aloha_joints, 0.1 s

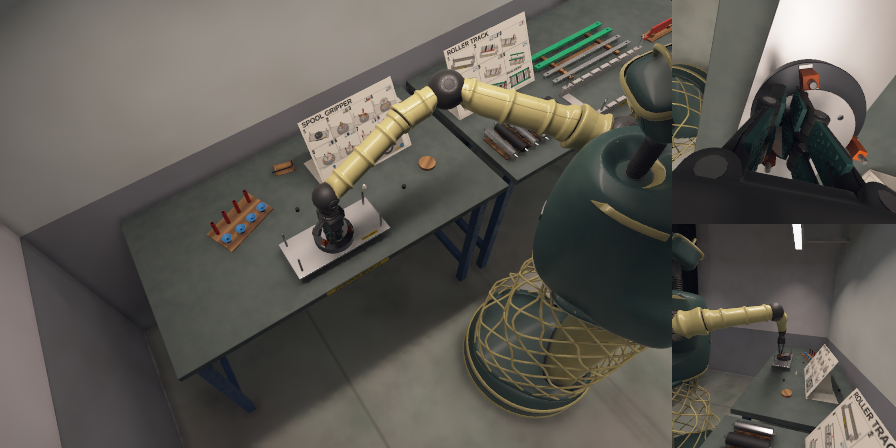R joints 104 -5 60 69 -65 -68 0, 793 249 957, 0 -1 -100, 91 -42 0, 8. Torso joints 702. Base. Camera 266 916 2289, 34 -44 -83, -88 -47 -11
[1.811, -0.089, 1.055, 1.202, -1.128, -1.189, 0.002, 0.07, 0.702, 0.000, 0.000, 0.000]

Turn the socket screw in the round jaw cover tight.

[1.819, -0.091, 1.039, 1.205, -1.123, -1.170, 0.110, 0.21, 0.701, 0.000, 0.000, 0.000]
